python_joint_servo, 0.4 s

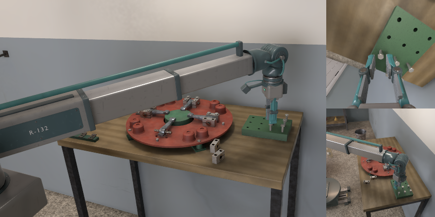R joints 40 92 243 239 0 -92 20, 773 -601 899, 0 0 -100, 87 50 0, 23. Torso joints 597. Camera -374 -805 1468, 80 44 -41, 44 -89 -9
arm.servo_j([0.693, 1.612, 0.243, 0.239, -0.002, -1.611, 0.356])
arm.gripper.move(0.023)
torso.move(0.597)

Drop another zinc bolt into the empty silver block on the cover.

arm.servo_j([0.693, 1.602, 0.243, 0.238, 0.001, -1.604, 0.356])
